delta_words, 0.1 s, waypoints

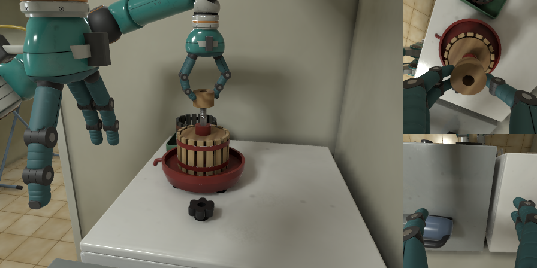R -137 143 317, 0 100 0, 11 0 99, 126, tips 0 -75 146, 12 74 147, -12 74 147. L 7 163 737, -1 100 0, 98 1 22, 40, tips 0 28 145, 12 -30 147, -12 -29 146. Base. Camera 394, 0 34 94, 100 0 0

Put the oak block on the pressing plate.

R right 0 L down 25 close 14t500466484i500530489m500529490 B500500500
